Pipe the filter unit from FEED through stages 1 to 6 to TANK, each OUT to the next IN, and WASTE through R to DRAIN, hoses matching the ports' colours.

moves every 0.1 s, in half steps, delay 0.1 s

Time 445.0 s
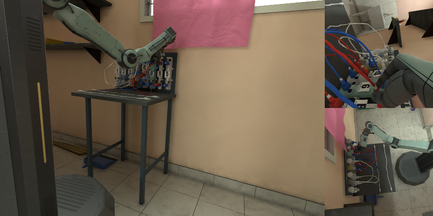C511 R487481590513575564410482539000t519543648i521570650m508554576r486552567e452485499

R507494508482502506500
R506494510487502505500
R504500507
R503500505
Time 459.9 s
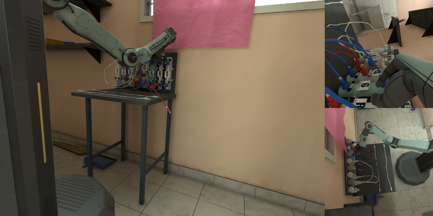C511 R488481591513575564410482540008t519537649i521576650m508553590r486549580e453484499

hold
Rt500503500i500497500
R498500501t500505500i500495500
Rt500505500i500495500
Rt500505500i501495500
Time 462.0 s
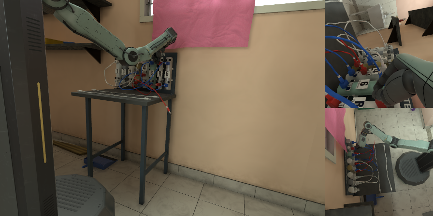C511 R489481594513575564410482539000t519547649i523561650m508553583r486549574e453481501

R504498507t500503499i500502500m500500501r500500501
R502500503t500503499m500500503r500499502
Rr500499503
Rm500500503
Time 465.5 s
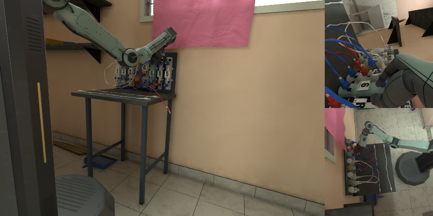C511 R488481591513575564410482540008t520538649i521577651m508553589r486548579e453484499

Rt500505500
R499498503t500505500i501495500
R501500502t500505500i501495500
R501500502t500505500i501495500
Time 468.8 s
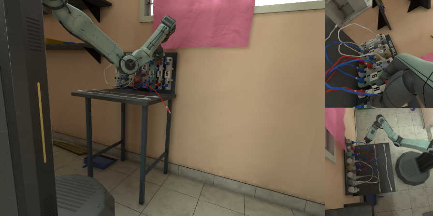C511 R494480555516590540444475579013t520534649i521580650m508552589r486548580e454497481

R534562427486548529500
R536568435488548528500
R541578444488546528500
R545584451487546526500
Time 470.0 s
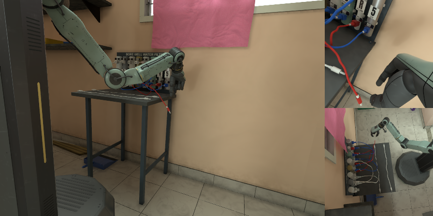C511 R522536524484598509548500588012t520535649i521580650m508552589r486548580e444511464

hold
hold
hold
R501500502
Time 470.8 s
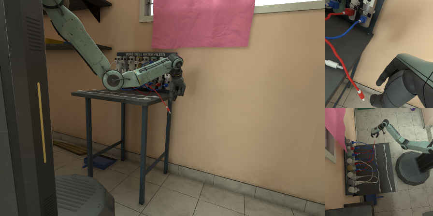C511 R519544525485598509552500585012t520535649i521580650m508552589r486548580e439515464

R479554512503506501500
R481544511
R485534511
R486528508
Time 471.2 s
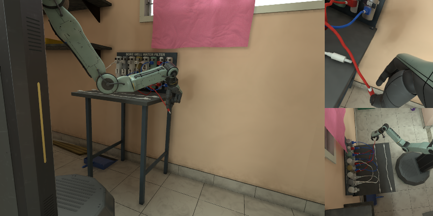C511 R515554528484598510555500584012t520535649i521580650m508552589r486548580e434518464

R491518505
R497508502
hold
hold
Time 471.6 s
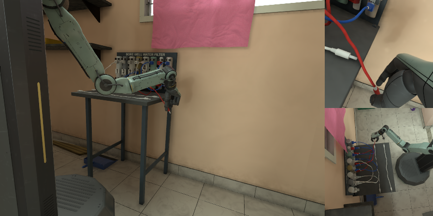C511 R514557529484598511555500584012t520535649i521580650m508552589r486548580e432519464

R499500498t500502500i500499500
Rt500506500i500496500
R499500498i500496500
Rt499505500i500496500m500500501
Rt500505500i501496500
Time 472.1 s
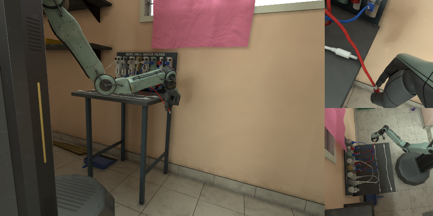C511 R514557528484598511555500584004t520540649i521576651m508552589r486548580e432519463

Rt500505500i501496500
Rt500505499i500496500
Rt500503499i500497499
Rt501510497i501490497m500500497r500501497
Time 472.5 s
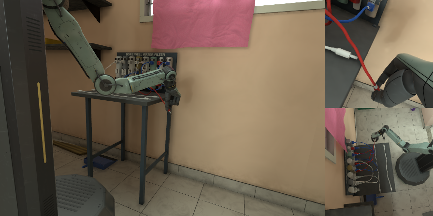C511 R514557528484598511555500584000t519544649i521573651m508552590r486548580e432519463

Rt502516494i503483494m500499496r500500496
Rt502519493i503481493
Ri503481493m500500496r500500497
R500496500500498500500i503481493m500500496r500500497
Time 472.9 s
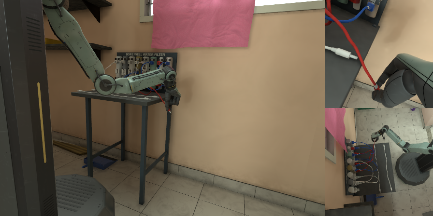C511 R514557528484598511555500584000t519545648i521572650m508552586r486548576e432519463

R497476499503492498500i503480493m500500496r500500497
R494454501508486493500m500500496r500501497
R492430502509480488500m500500496r500501497
R489416502513472486500
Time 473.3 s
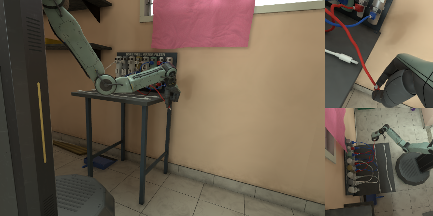C511 R513548529489598514546493589000t519545648i521572650m508552580r486549572e433519463

R487406505514468485500m500500497r500501497
R482400508516464484500
R475392512518460483500m500501498r500501498
R467388515518456483500
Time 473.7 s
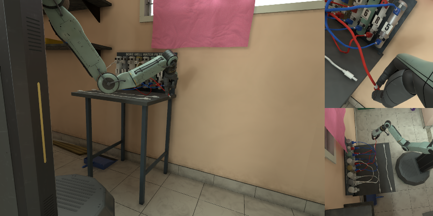C511 R510526531497597523519478596000t519545648i521572650m508552577r486550569e438516463

R463384519519452480500m500502498r500501499
R460386523519450480500
R457390529519450477500
R455398538518450476500
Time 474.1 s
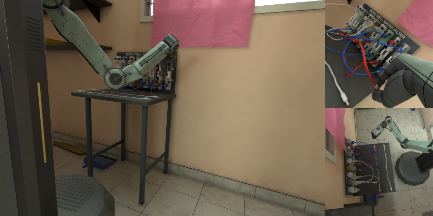C511 R501501536503593536480465591000t519545648i521572650m508554575r486551568e446509466

R451410547518450476500
R451420556520450475500
R449434568523452473500
R447446577525454472500
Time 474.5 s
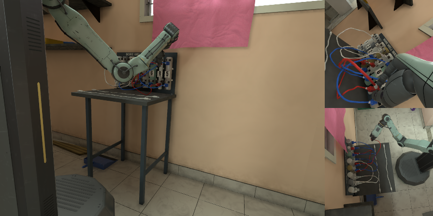C511 R491483549506586551441461571000t519545648i521572650m508554575r486551568e452502474

R449460587524456474500
R454470593525458476500
R474488596521468481500
R496504593516480488500
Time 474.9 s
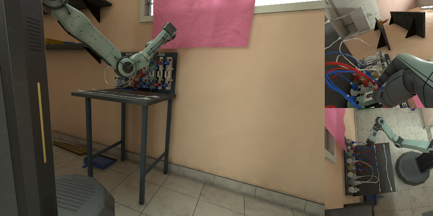C511 R482476570503574567417465543000t519545648i521572650m508554575r486551568e452495486

R514518584509490495500
R527526575
R528522560
R521512545499502498500
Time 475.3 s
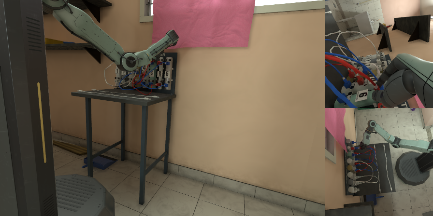C511 R486481586500572570414465537000t519545648i521572650m508554575r486551568e453488494

R514504524
hold
hold
hold
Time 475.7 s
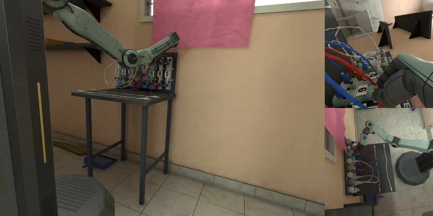C511 R488481589501572569414466537000t519545648i521572650m508554575r486551568e454485496

R500500500
hold
R502500503497504502500
R506498506491506505500
R507498508491506505500
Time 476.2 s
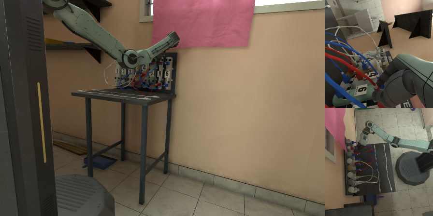C511 R488481590502573568415466540000t519545648i521572650m508554575r486551568e454484497

R507498508494504501500
R505500509
R502500508500500500500
R502500508
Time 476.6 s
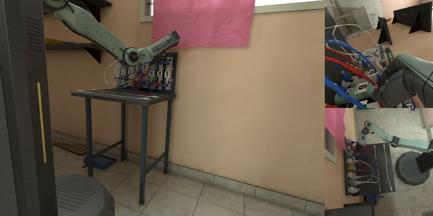C511 R489481592502576565416466543000t519545648i521572650m508554575r486551568e455482498

R505500509
R504500507
R502498503
hold
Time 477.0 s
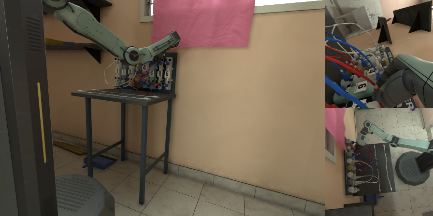C511 R490481593502576565416466543000t519545648i521572650m508554575r486551568e455481499

hold
hold
R502500503
R504500507
R506502510
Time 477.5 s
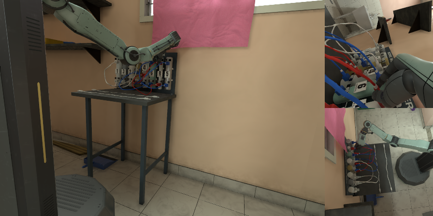C511 R490481593502576565416466543000t519545648i521572650m508554575r486551568e455480499

R507502512
R507502512
R508502514
R507504512
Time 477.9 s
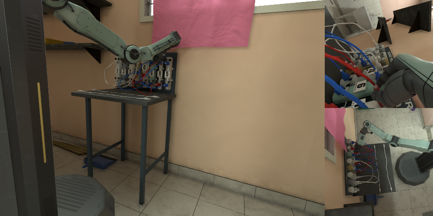C511 R491481594502576565416466542000t520545648i521572650m508554575r486551568e456479500

hold
hold
Rt502514495i503485495
R503502505t501505499i501495499
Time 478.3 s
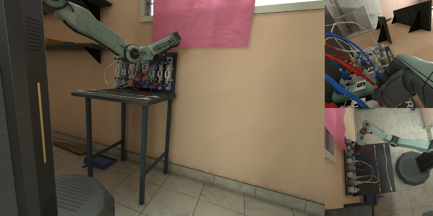C511 R491481595502576565416466542000t520545648i521572650m508554575r486551568e456479500

Rt500499500i500501500
R502502503
Rt499499500
R498500497i499500500
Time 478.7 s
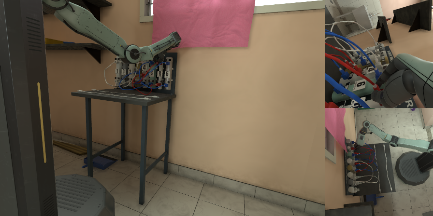C511 R491481595502576565416466543002t520543649i521574651m508554575r486551568e456479500

R495500491502500499500t500497500i500502500
R493498488503498498500t500496499i499503499
R492500486505496497500
R491500484506496499500t500497500i500501500m500500502r500498505
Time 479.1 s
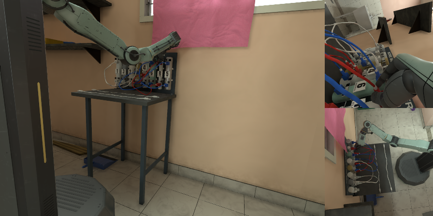C511 R490481593503574567415466541007t520540648i521576650m508554575r486551568e455482498

R489500485504496500500i500499500m500498509r500499506
R490498487503496498500m500499506r500499506
Rt500499500m499499509r500499506
Ri500499500m499500506r500499506
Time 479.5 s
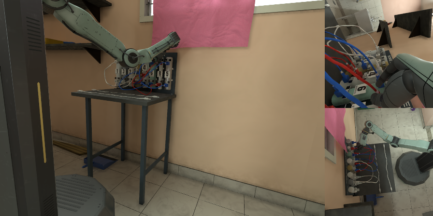C511 R488481591502572569414466538007t520538648i521576650m508553583r486549575e454484497

Rm500500506r500499504
hold
Rt500501500i500499500m500500502r500500501
R499502498t500504500i500496500
hold
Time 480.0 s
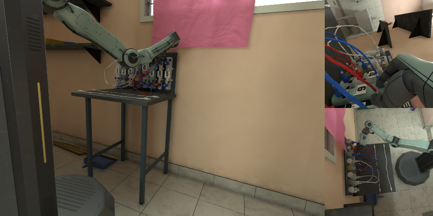C511 R488481591502572569414466538007t519538648i521575650m508552589r486549579e454484497

R502502499t500504500i501495500
R501500502t500503500i501495500
R502500503t500503500
Rt500503500i500495500
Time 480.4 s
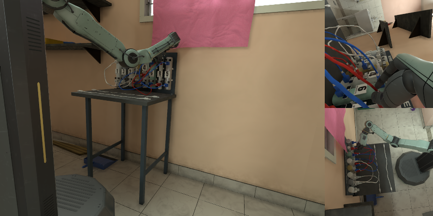C511 R488481591502572569414466538000t520542648i522569650m508552590r486549580e454484497

R502498503t500499500i500495500
R500498504t500505498i501494498m500500499r500500499
R502498508t501520493i503481492m500500497r500500497
R506500510t503532488i506471486m500500496r500500496
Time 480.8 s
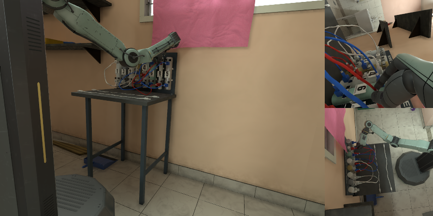C511 R489481591502572569414466538000t520542648i522566650m508552589r486549579e455483497

R507498512t503533486i506469484m500500496
R507498517i506469485m500500496r500500497
R508500521m500500496r500500497
R509502523m500500496r500500497
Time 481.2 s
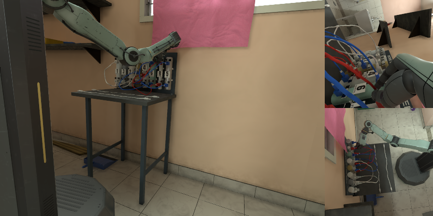C511 R489480592501573569414466538000t521545648i523566650m508552584r486549575e455481498

R509502523502502499500m500500496r500501497
hold
Ri505469484m500500497r500501497
hold
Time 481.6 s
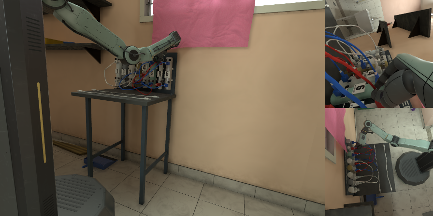C511 R489480592501573569414466537000t522545648i523566650m508553578r486550570e456481498

Rt502536483i506464480m500501497r500501497
R509504523t503541479i507460476
R507504524i508459476r500501498
R508504526t504542478m500501499r500501499
Ri508459475
R509504527
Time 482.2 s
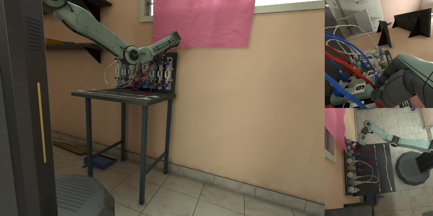C511 R489480592501573568414466537000t522545648i523565650m508554576r486551567e456481498

hold
hold
R511506526
R512506528
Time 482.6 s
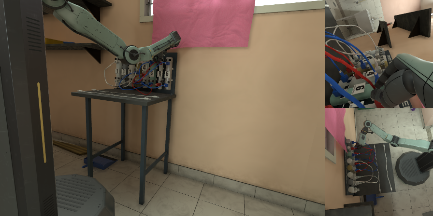C511 R489480593501573568414466537000t523545648i523565650m508554575r486552567e456480499

hold
R513506530
hold
R511502524
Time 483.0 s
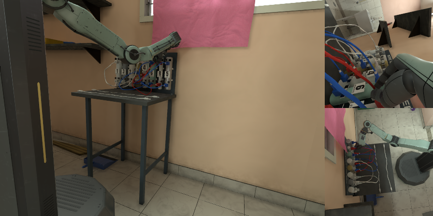C511 R489480593501573568414466537000t523545648i523565650m508554575r486552567e456480499

hold
hold
R504502511
R500504500
R499502494
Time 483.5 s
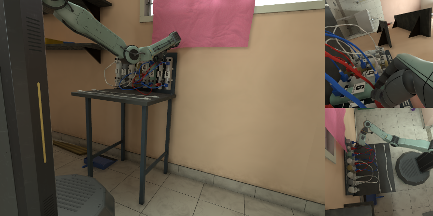C511 R489480593501573569414466538000t523545648i522565650m508554575r486552567e455482498

R497502490
hold
hold
hold
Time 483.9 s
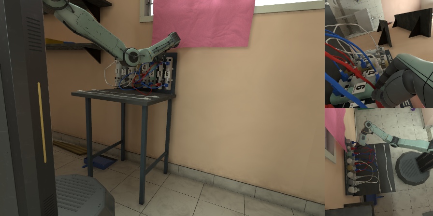C511 R489481593502572569414466538000t521545648i522565650m508554575r486552567e455483498

R498498492t504539481i508462479m500499501r500500501
Rt501523491i504479490m500498504r500498505
R497498490t499503499i500499498m500500507r500497509
R496498489t499495501i499506500m500499508r500500508
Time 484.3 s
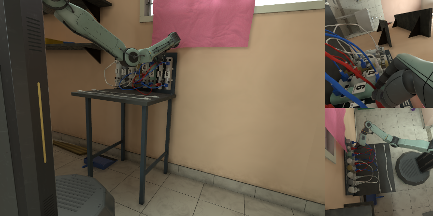C511 R489481593502572569414466538000t520545648i522566650m508553578r486550570e455483497

R495492484i499506500r500499507
R497482479t501495501i499505501m500500503
R499466466t501498500i500502500m500500503r500499503
R498454453498502501500
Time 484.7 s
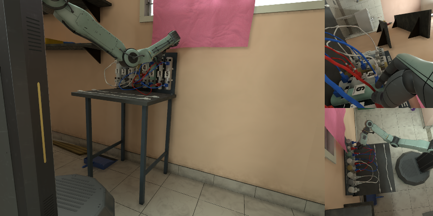C511 R488478589502572569414466538003t519540649i521573650m508553585r486549579e455484495

R493462439492510498500t500501500i500499500m500500503
R488478435484520496500m500500503
R484492436479528496500
R481508439477534497500
